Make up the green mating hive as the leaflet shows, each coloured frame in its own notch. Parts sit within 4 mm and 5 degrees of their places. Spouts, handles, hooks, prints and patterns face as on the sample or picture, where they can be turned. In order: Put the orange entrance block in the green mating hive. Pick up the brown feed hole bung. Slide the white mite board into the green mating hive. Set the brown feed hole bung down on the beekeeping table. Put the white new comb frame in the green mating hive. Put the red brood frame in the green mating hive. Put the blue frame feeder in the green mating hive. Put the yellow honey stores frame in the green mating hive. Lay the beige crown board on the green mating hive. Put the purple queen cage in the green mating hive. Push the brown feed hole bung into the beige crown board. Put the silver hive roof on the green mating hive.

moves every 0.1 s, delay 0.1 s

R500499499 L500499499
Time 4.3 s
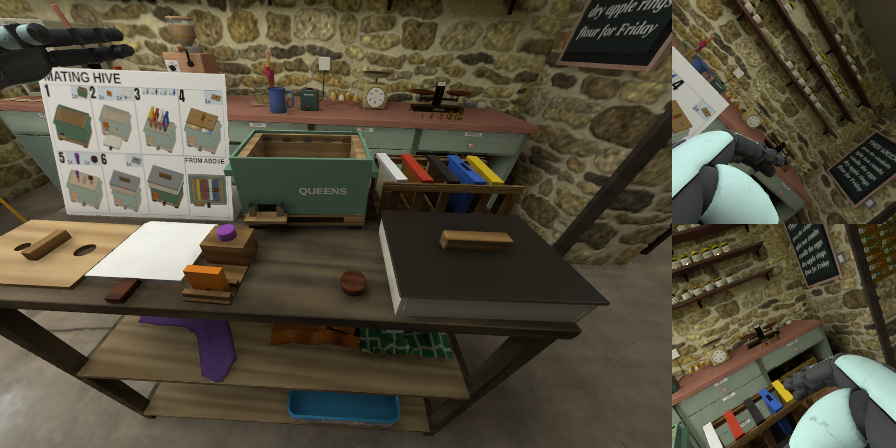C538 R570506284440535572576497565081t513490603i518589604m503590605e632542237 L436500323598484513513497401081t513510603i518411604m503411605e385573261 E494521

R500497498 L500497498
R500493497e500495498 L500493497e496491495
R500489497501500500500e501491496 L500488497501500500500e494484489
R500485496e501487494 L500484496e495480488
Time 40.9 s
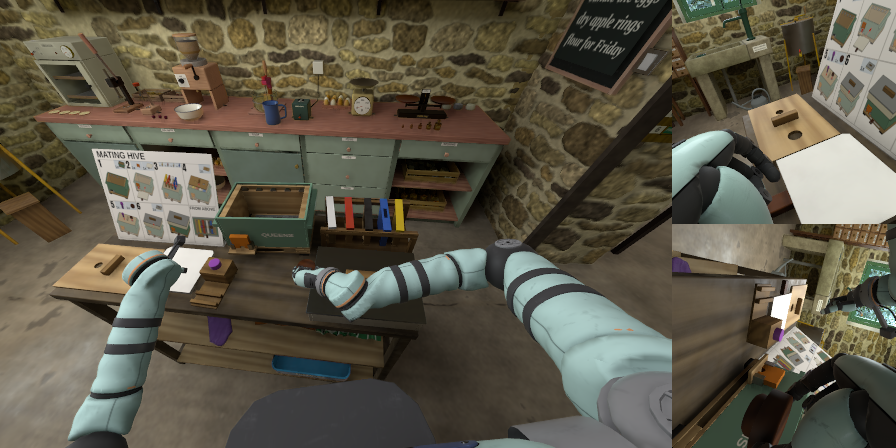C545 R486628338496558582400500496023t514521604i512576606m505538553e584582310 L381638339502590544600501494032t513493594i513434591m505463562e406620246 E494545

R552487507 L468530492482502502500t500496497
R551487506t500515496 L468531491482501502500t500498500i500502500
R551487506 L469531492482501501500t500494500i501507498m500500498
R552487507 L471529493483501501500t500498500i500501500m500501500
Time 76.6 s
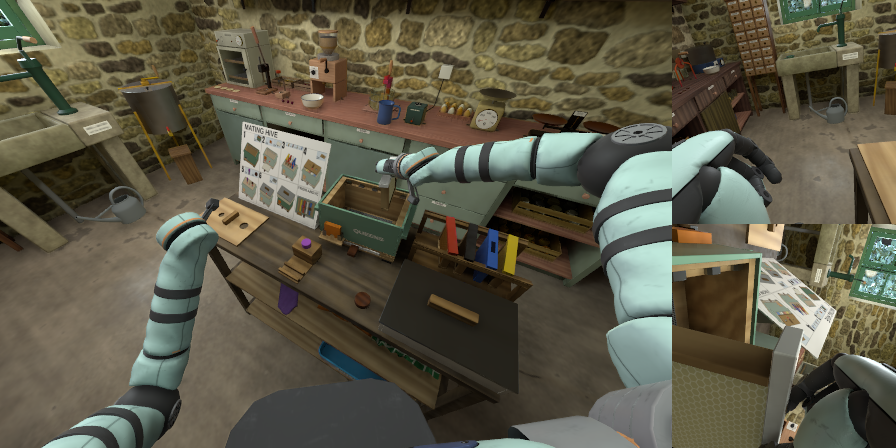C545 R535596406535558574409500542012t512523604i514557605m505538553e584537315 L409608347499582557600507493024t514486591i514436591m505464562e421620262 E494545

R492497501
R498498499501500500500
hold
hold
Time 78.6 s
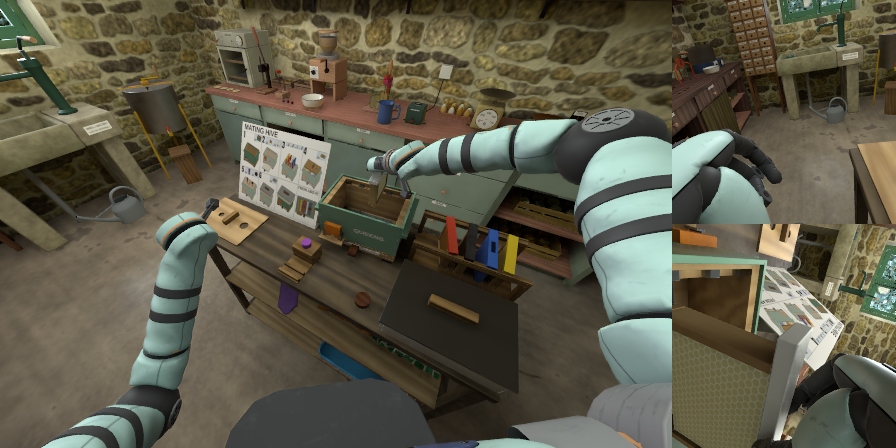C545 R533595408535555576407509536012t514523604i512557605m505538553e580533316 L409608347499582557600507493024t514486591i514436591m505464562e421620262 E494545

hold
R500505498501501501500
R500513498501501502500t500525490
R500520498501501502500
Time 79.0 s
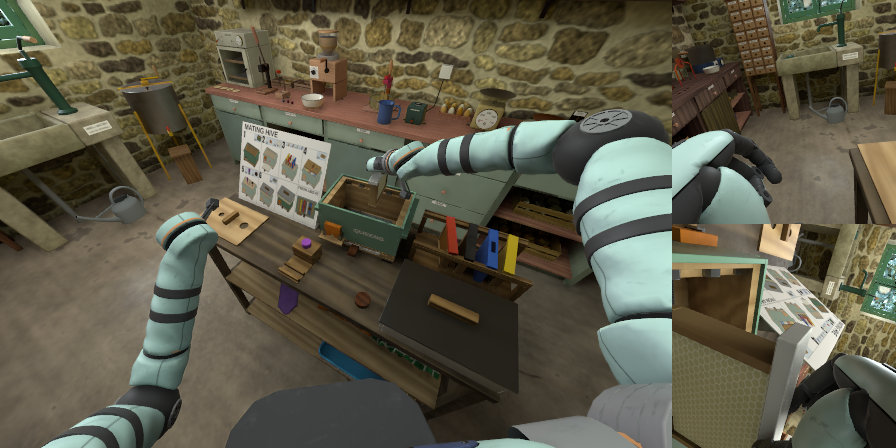C545 R533597408535555576408508537012t514523604i513557605m505538553e581537317 L409608347499582557600507493024t514486591i514436591m505464562e421620262 E494545

R500526498500500502500
R500531499
R500533499500500501500
R500534498499500501500
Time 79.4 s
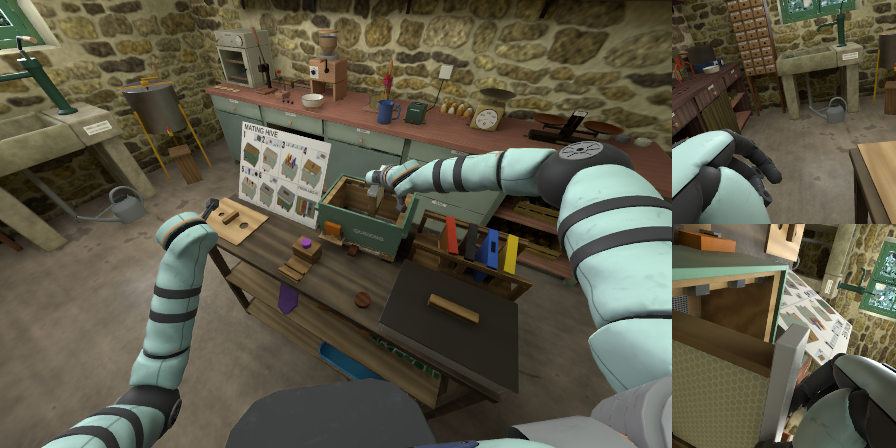C545 R532610408534556576407506537012t512523604i513557605m505538553e581549318 L409608347499582557600507493024t514486591i514436591m505464562e421620262 E494545

R500533498498500501500
R499525498
R500516498
R499507498
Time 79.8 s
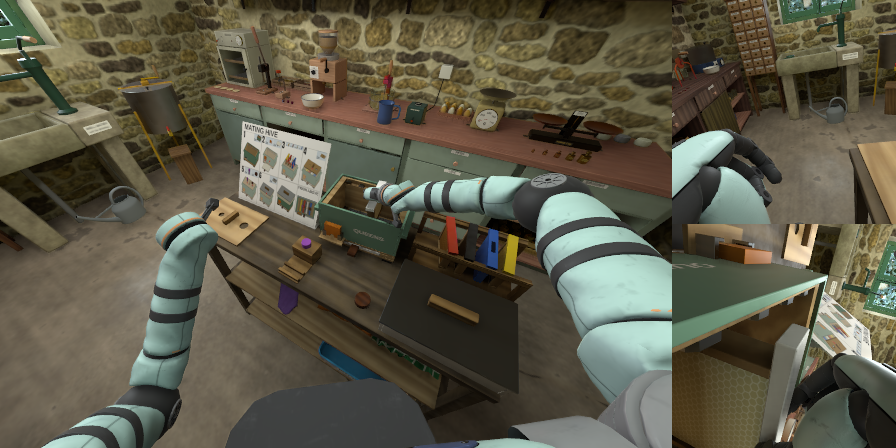C545 R532623407534558574407506537012t512523604i513557605m505538553e580558318 L409608347499582557600507493024t514486591i514436591m505464562e421620262 E494545

R500500498500500500500
hold
hold
R500498499501501502500
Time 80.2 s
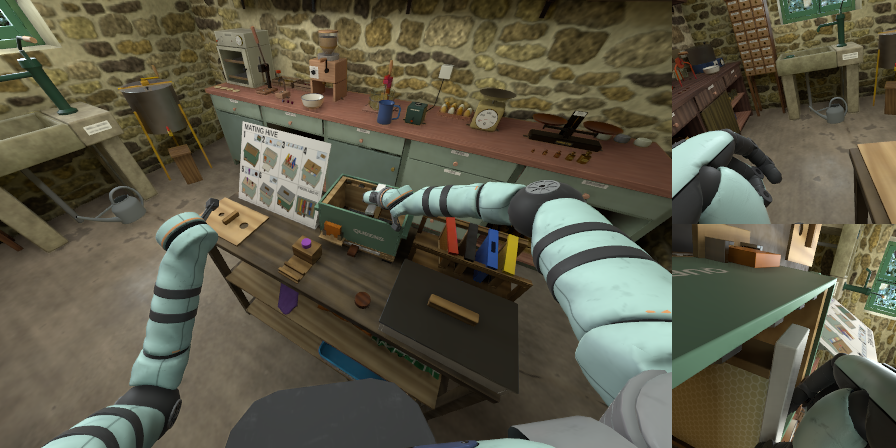C545 R532625407534558574407506537012t512523604i513557605m505538553e579559318 L409608347499582557600507493024t514486591i514436591m505464562e421620262 E494545

R500498499501502504500
R500499498501503504500
R500498498502503504500
R500498498
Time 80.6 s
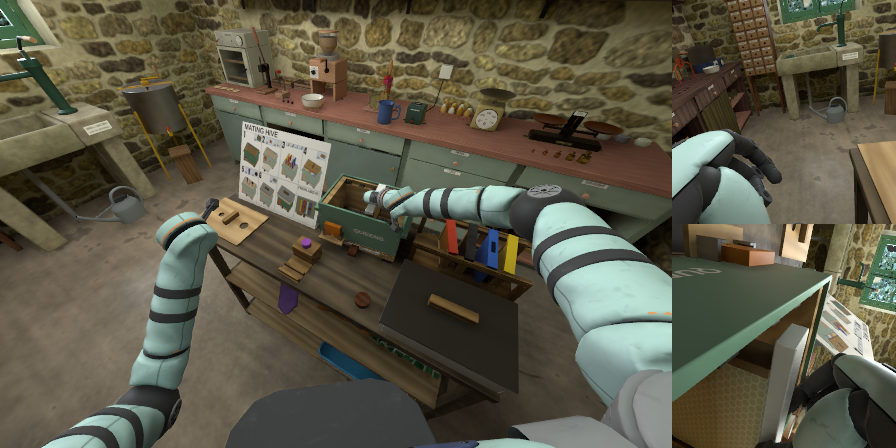C545 R532625407533559574409501541012t512523604i513557605m505538553e581563317 L409608347499582557600507493024t514486591i514436591m505464562e421620262 E494545

hold
hold
R500500498499500500500
R500501498498500501500
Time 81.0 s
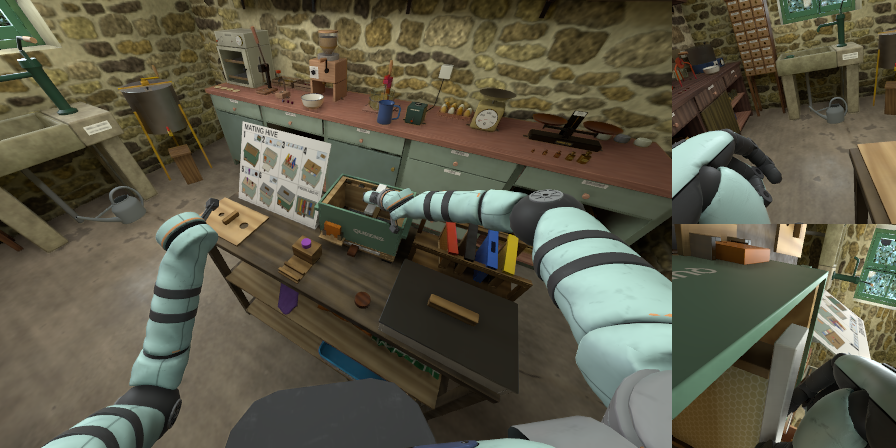C545 R532625407533559574409499541012t512523604i513557605m505538553e581563317 L409608347499582557600507493024t514486591i514436591m505464562e421620262 E494545

R500502499
R500502499
R501501500
R501500500
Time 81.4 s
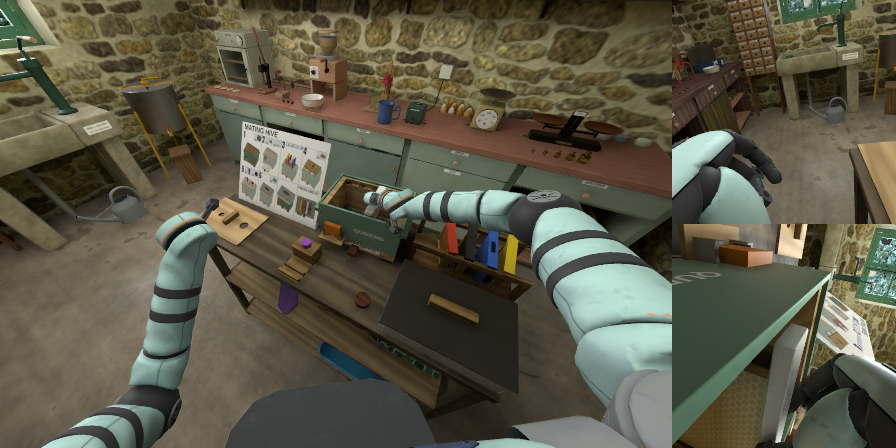C545 R532627407532560573409499541012t512523604i513557605m505538553e581564317 L409608347499582557600507493024t514486591i514436591m505464562e421620262 E494545

R500501499t503525490
R500502499
R500503498501500499500
R499504498502500499500
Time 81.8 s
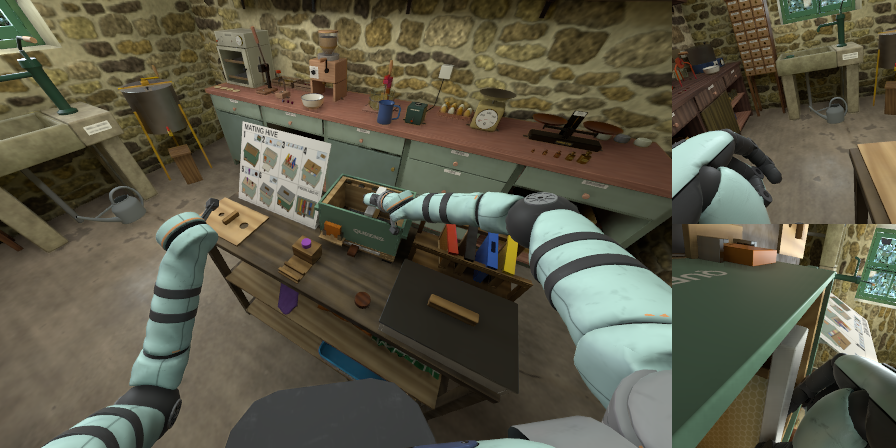C545 R533628407532560573409499541012t512523604i513557605m505538553e580565316 L409608347499582557600507493024t514486591i514436591m505464562e421620262 E494545

R499505498503500499500
R500505498
hold
hold
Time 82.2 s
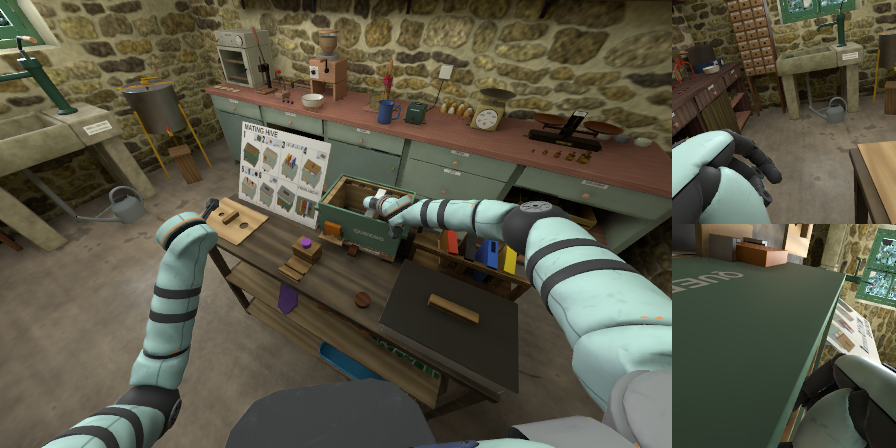C545 R532631407533558575409499541012t512523604i513557605m505538553e580569316 L409608347499582557600507493024t514486591i514436591m505464562e421620262 E494545

hold
Rt502513496i502487496
R500499499t501500500i500499500
Rt500499500i500501500
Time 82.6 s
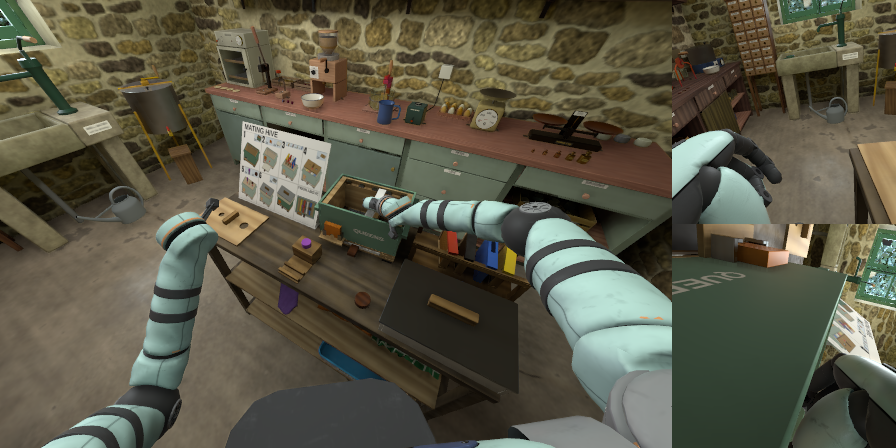C545 R533631407533558575409499541014t512522604i513557605m505538553e580569316 L409608347499582557600507493024t514486591i514436591m505464562e421620262 E494545

Rt500499500i500502500
Rt500499500i500502500
Rt500498500i500502500
Rt500494500i500505500m500499503
Rt500495500i500504500m500500505
Rt500497500i500501500m500500505
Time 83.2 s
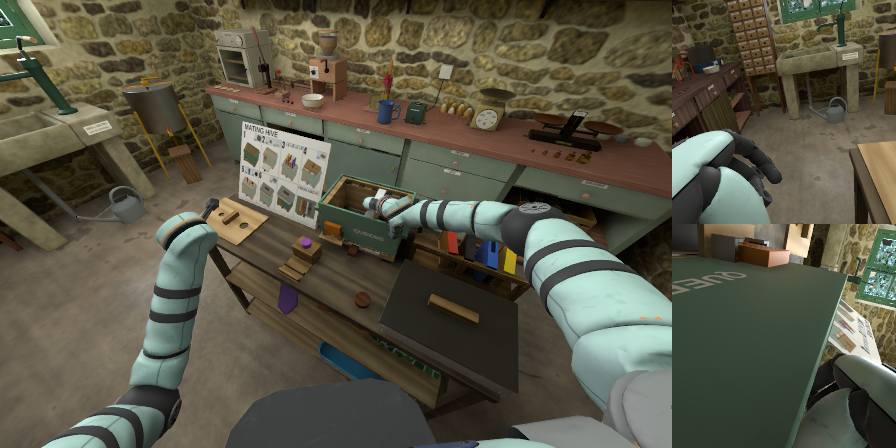C545 R533631407533558575409499541020t512517604i513562605m505537554e580569316 L409608347499582557600507493024t514486591i514436591m505464562e421620262 E494545

Rm500500505
Ri500499500m500499504
Rt501500500m500499504
R500495498
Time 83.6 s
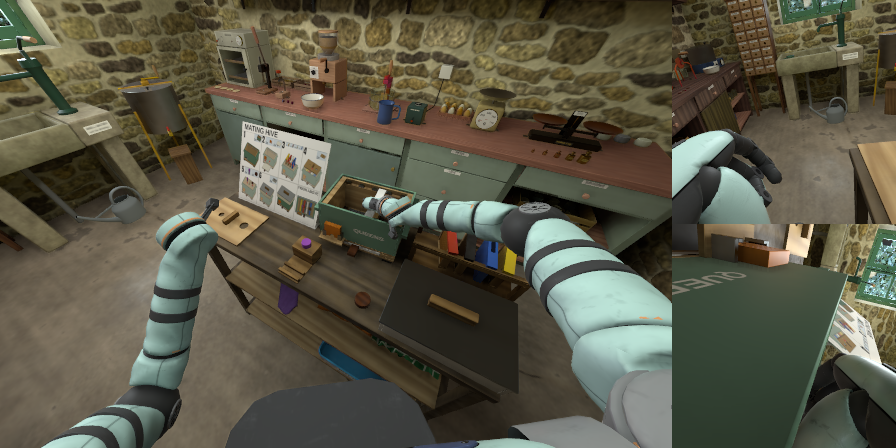C545 R533631407533558575409499541022t512516604i513563605m505537560e580569316 L409608347499582557600507493024t514486591i514436591m505464562e421620262 E494545

R500491498e499491503
R500484499
R500477499
R500477498
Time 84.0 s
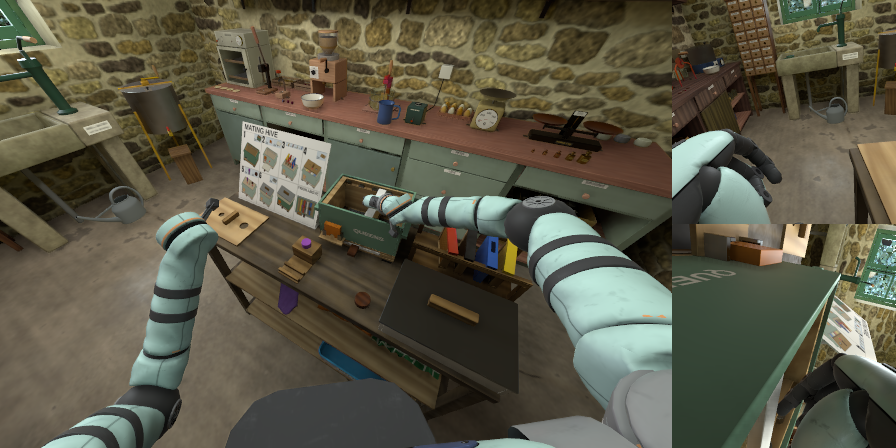C545 R533626407533557575409499541022t513515604i513563605m505536562e581563316 L409608347499582557600507493024t514486591i514436591m505464562e421620262 E494545

R500481498
R499487499
R500494499
hold
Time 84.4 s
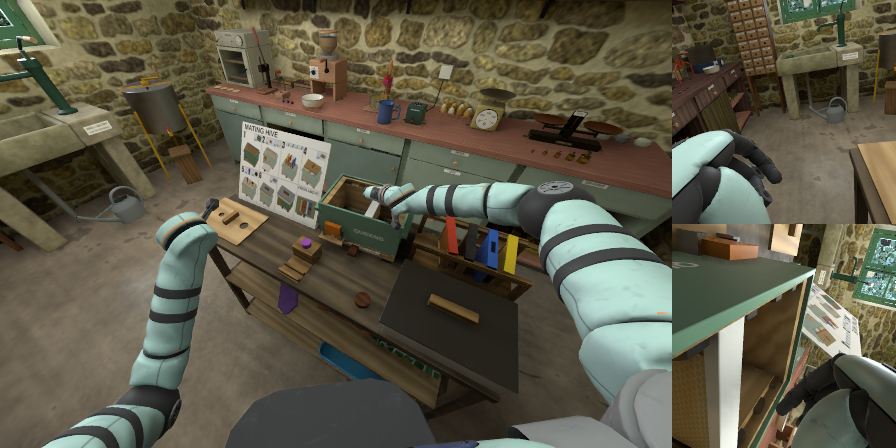C545 R532620407533557575409499541022t513515604i513563605m505536562e583559317 L409608347499582557600507493024t514486591i514436591m505464562e421620262 E494545

hold
R507498496t500499500i500502500
R516498492
R528498487
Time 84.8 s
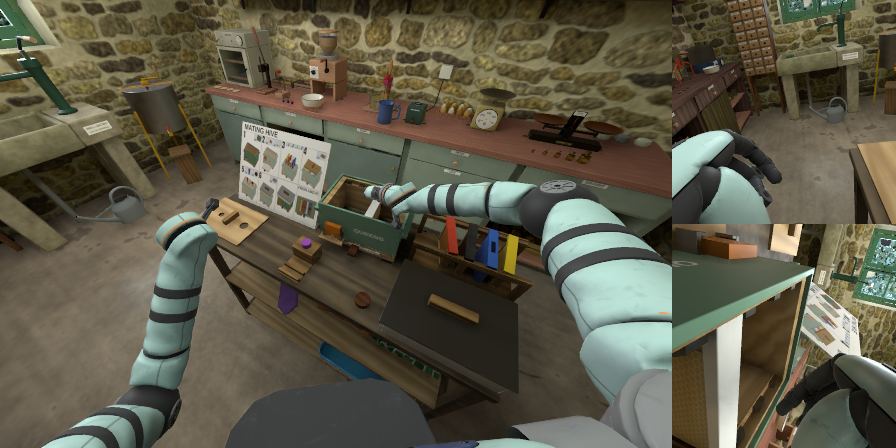C545 R535620406533558575409499541023t513515604i513563605m505536562e586559315 L409608347499582557600506493024t514486591i514436591m505464562e421620262 E494545

R539498484500499500500
R546499481
R549499479
R549499479
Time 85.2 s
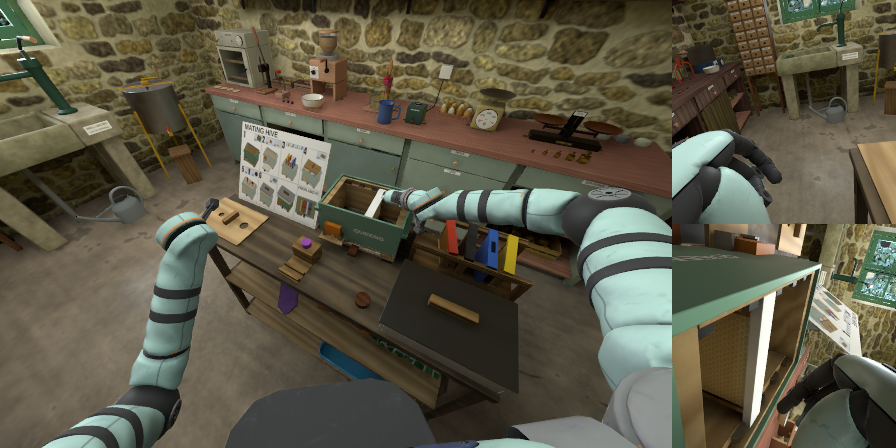C545 R552620399533558575409499540024t513515604i513564605m505536562e602557306 L409608347499582557600507493024t514486591i514436591m505464562e421620262 E494545

R549499480500499499500
R549498480
R548499479
R547501480
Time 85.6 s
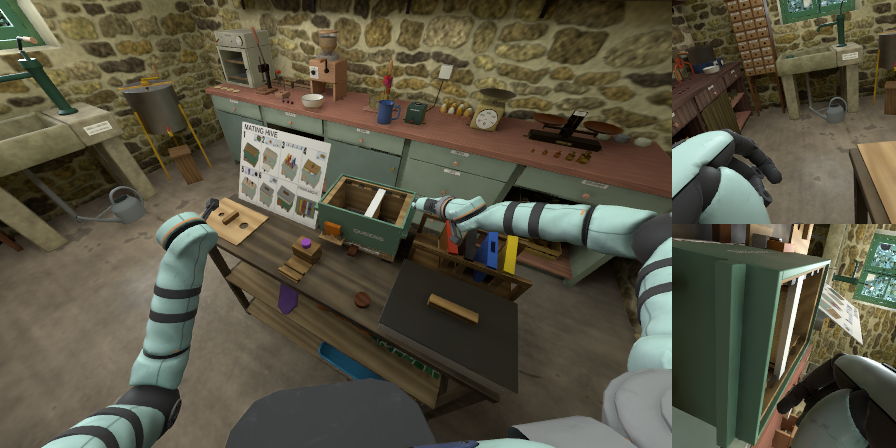C545 R572620392532557575408500540024t513515604i513565605m505536562e613556296 L409608347499582557600507493024t514486591i514436591m505464562e421620262 E494545

R544504481
R535513485500499500500
R523521490
R512522495
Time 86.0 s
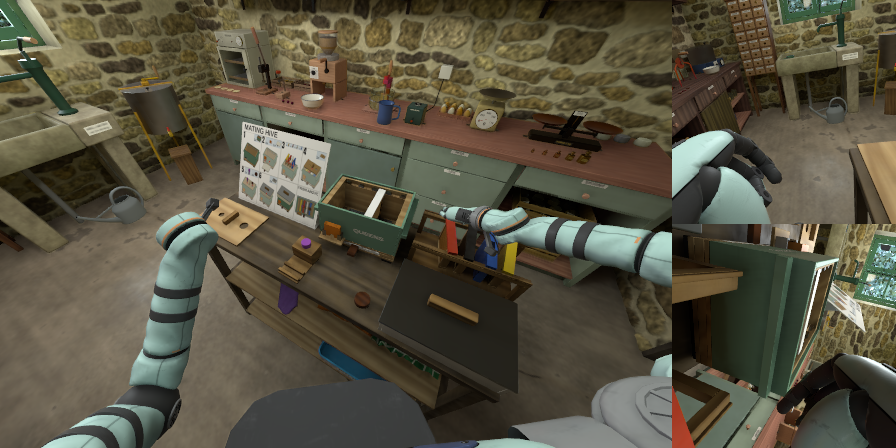C545 R592625384531558575408500539024t513515604i513565605m505536562e622563283 L409608347499582557600507493024t514486591i514436591m505464562e421620262 E494545

R504517497
R499509498
hold
hold
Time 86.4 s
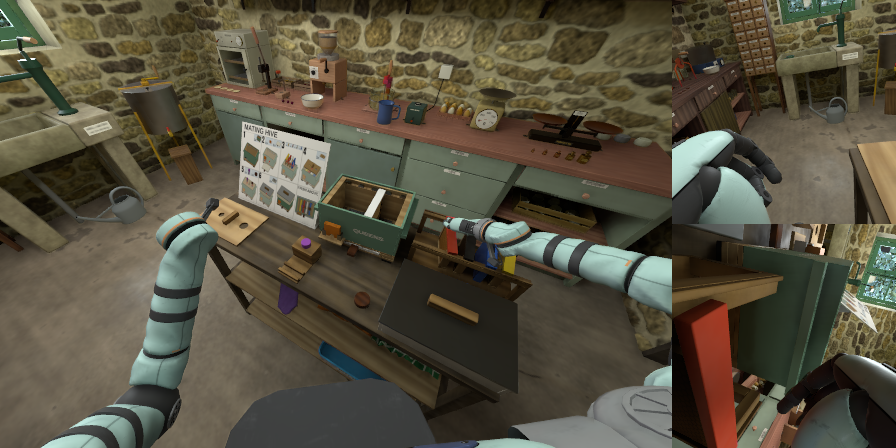C545 R594631383531558575408500539024t513515604i513565605m505536562e621569281 L409608347499582557600507493024t514486591i514436591m505464562e421620262 E494545

hold
hold
hold
R498498500
hold
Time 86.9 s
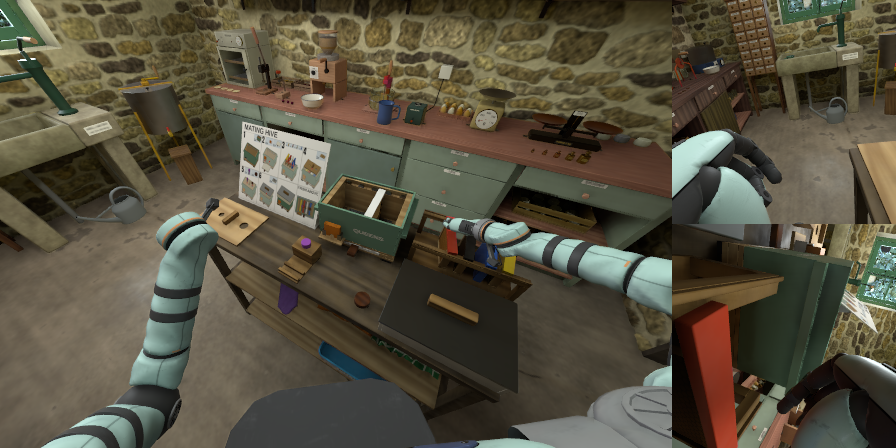C545 R594631383532558575408500539024t513515604i513565605m505536562e621569281 L409608347499582557600507493024t514486591i514436591m505464562e421620262 E494545

R498497499
hold
hold
hold
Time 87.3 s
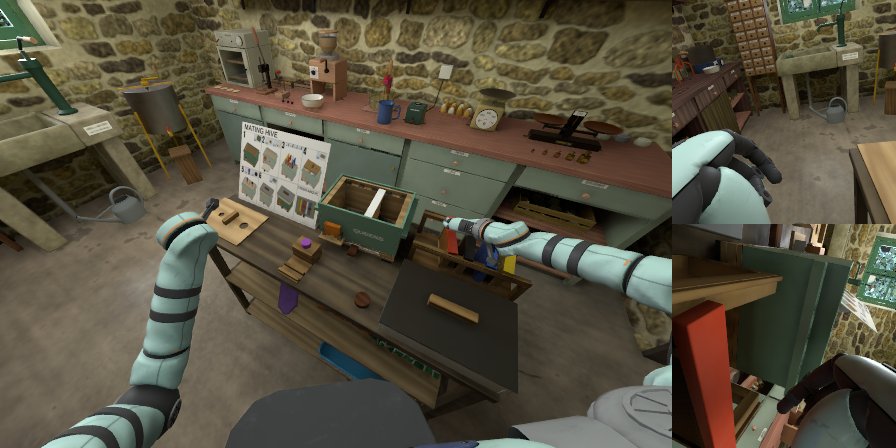C545 R594631383532558575408500539024t513515604i513565605m505536562e621568281 L409608347499582557600507493024t514486591i514436591m505464562e421620262 E494545

R500504498500498500500
R501510497500495499500
R503517495500493499500
R503521493500493500500
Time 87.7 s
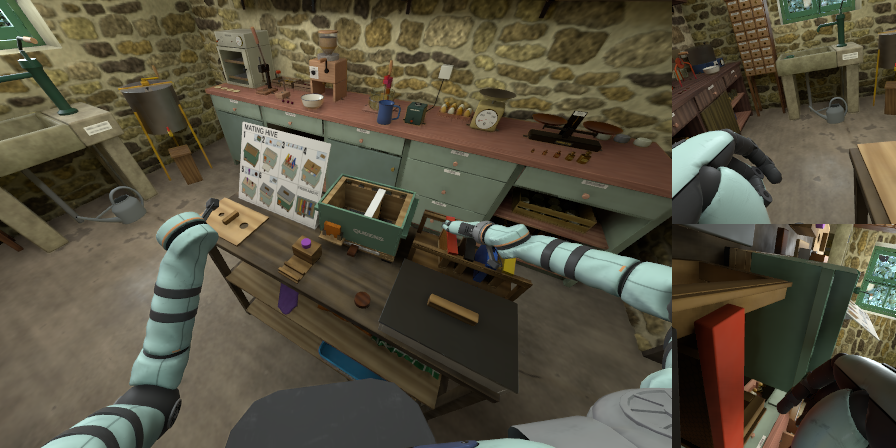C545 R594635382528557577406501534024t513515604i513565605m505536562e621571280 L409608347499582557600507493024t514486591i514436591m505464562e421620262 E494545

R502518495501495500500
R501512497
R499506498e496510498
Re498505500
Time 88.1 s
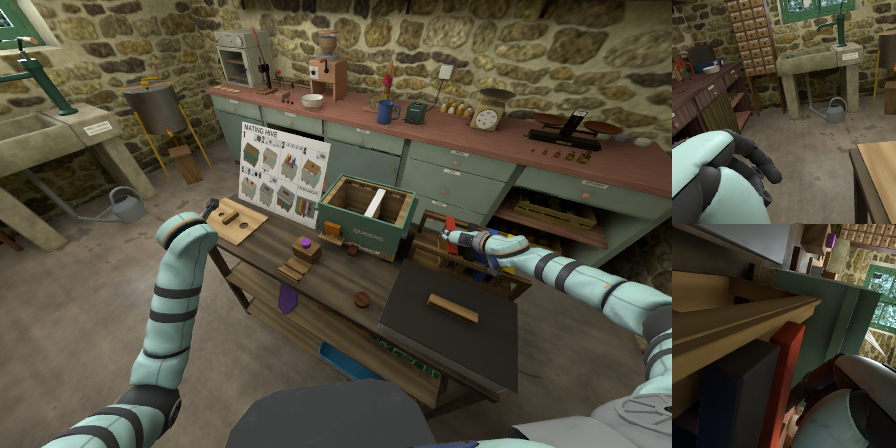C545 R595643381523557579404500528024t513515604i513565605m505536562e618582278 L409608347499582557600507493024t514486591i514436591m505464562e421620262 E494545

hold
hold
Rt500503500i500497500
Rt500505500i500495500
Ri500495500
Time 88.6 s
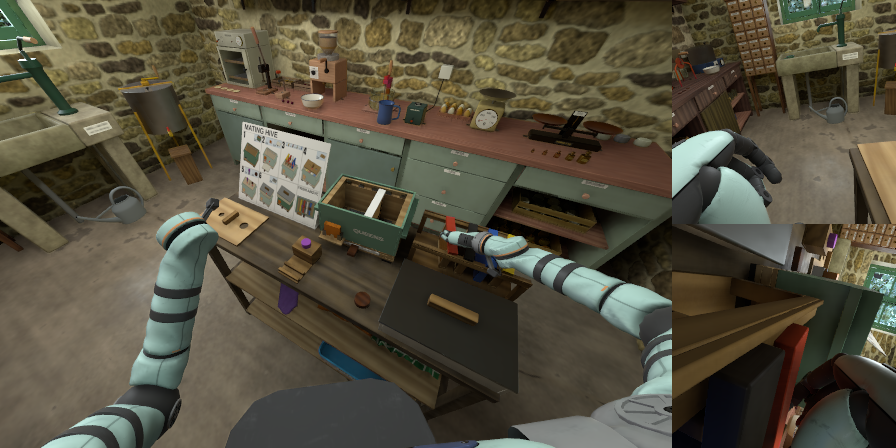C545 R595643381523557579404500528023t513515604i513564605m505536562e618582278 L409608347499582557600507493024t514486591i514436591m505464562e421620262 E494545

Rt500504500i500495500
Rt500504500i500495500
Ri500495500
Rt499500500i500498500
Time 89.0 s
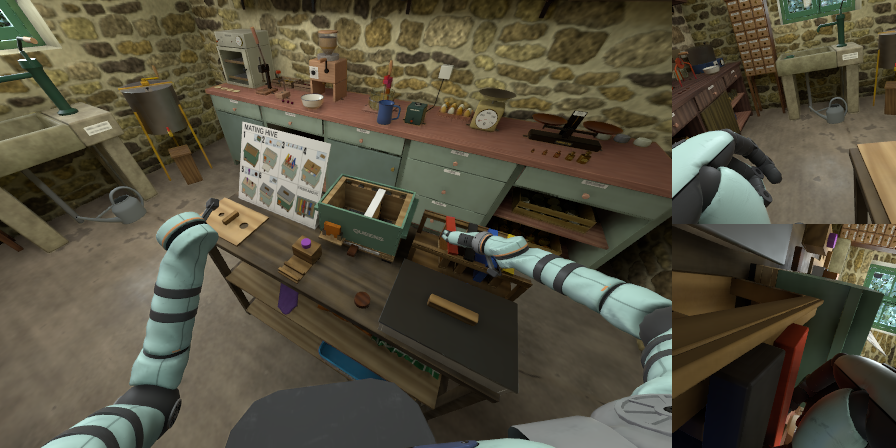C545 R595643381523557579404500528015t513520605i513558606m505536562e618582278 L409608347499582557600507493024t514486591i514436591m505464562e421620262 E494545

Rt501510498i502489497m500500499
R500498499t502520494i503480493m500500497
Rt503526490i504475489
R499498499i504476490m500500497
Rt503526490i504475489m500500497
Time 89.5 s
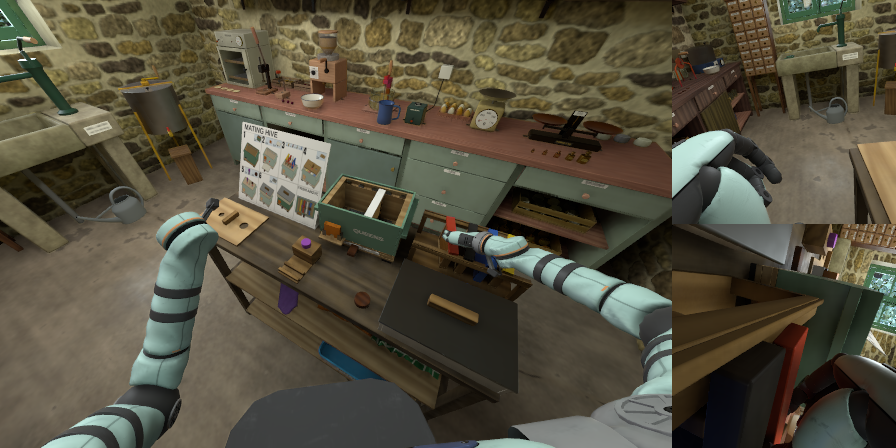C545 R595643381523557579404500528012t513522604i514556605m505537560e618582278 L409608347499582557600507493024t514486591i514436591m505464562e421620262 E494545

Ri504475490
Rt502526490m500500497
hold
R499497499
R499490499m500500498
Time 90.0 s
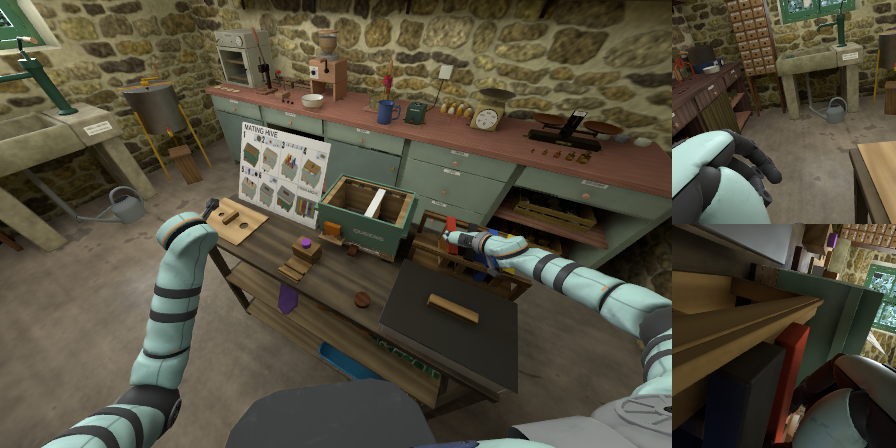C545 R595643381523557579404500528012t513522604i512556605m506537556e618582278 L409608347499582557600507493024t514486591i514436591m505464562e421620262 E494545

R499481499
R499468499
R499456498m500501498
R498449499
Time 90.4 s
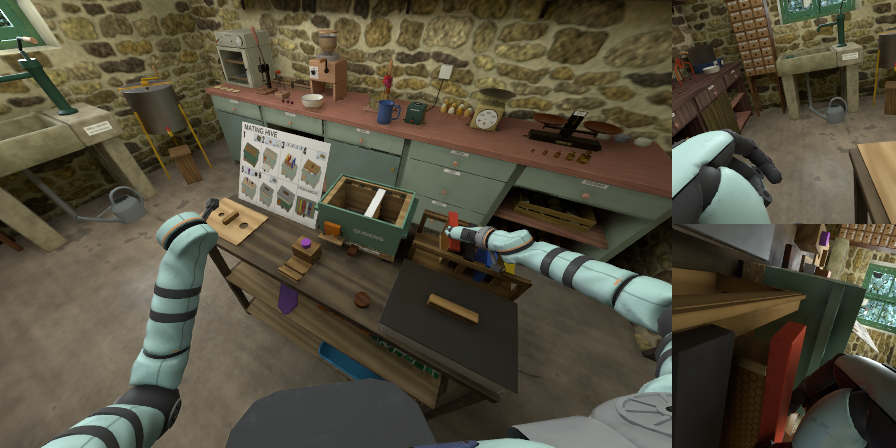C545 R595633381524557579404500528012t513522604i512556605m506537554e622570278 L409608347499582557600507493024t514486591i514436591m505464562e421620262 E494545

R498446499
R496445500
R492448502499500500500
R482455507
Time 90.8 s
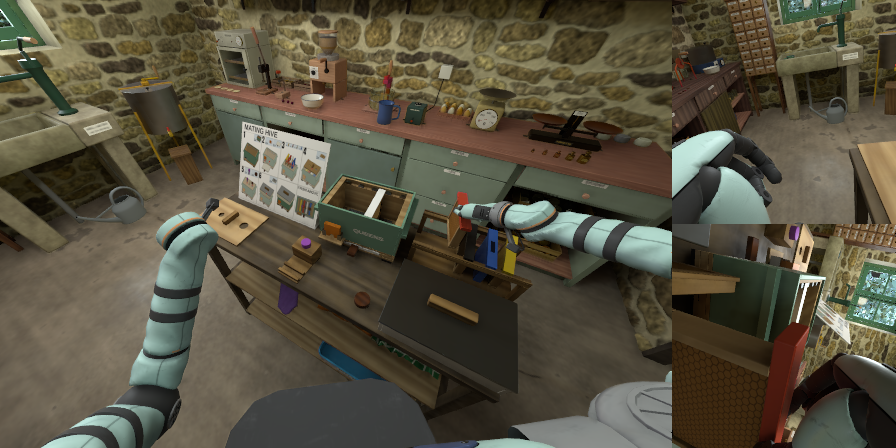C545 R594610382524557579404500529012t513522604i512556605m506538553e624548279 L409608347499582557600507493024t514486591i514436591m505464562e421620262 E494545

R471465511500501500500
R461477516500502500500
R454487519500503500500
R451493520500503499500
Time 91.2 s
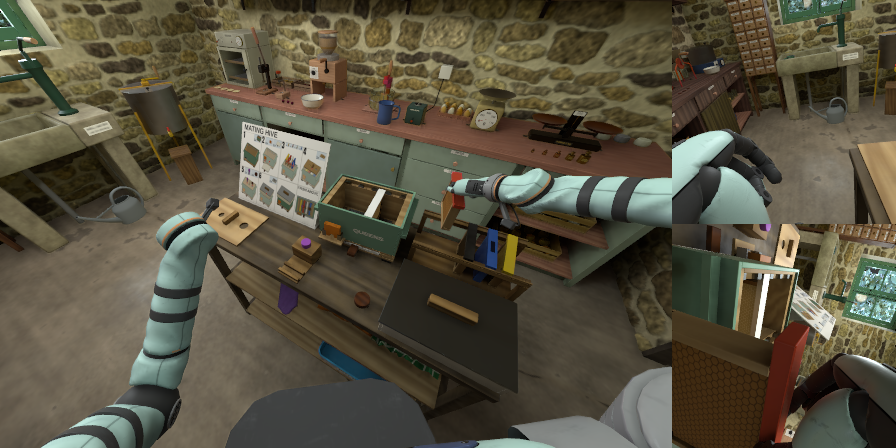C545 R583598387525558578405500530012t513522604i512556605m506538553e618536287 L409608347499582557600507493024t514486591i514436591m505464562e421620262 E494545

R450496520500503499500
R450497519500503500500e458487536
R451497519501503500500e455489533
R450497519
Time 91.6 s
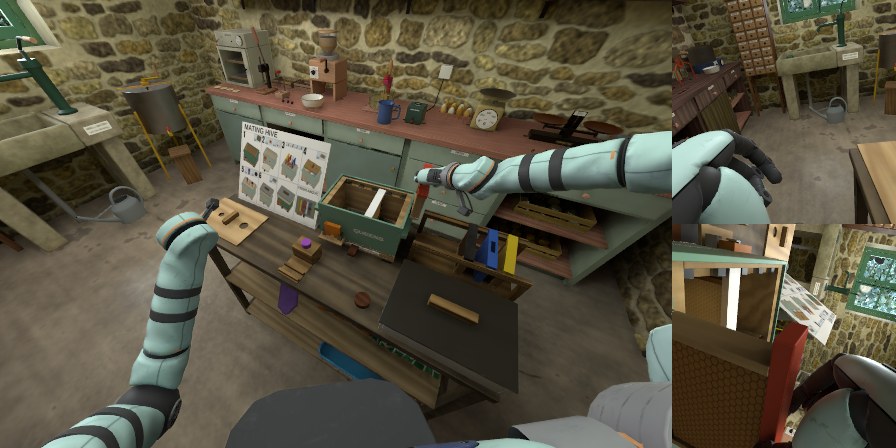C545 R561597396529558577406500535012t513522604i512556605m506538553e602529303 L409608347499582557600507493024t514486591i514436591m505464562e421620262 E494545

R450498519500502499500
R450498519500503500500
R450498519500503500500
R453498518500503500500
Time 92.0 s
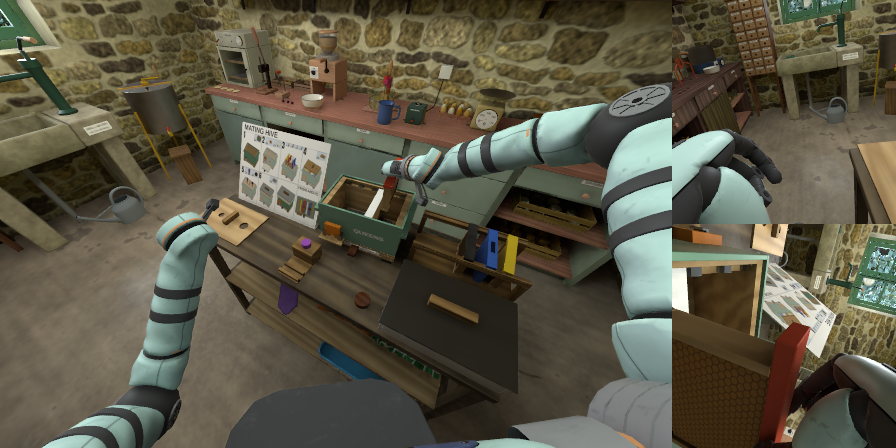C545 R537597406532557575408501539012t513522604i512556605m506538553e574527316 L409609347499582557600507493024t514486591i514436591m505464562e421620262 E494545

R457498516
R468498511500501500500e468512508
R480498506500501500500e481511505
R491499502
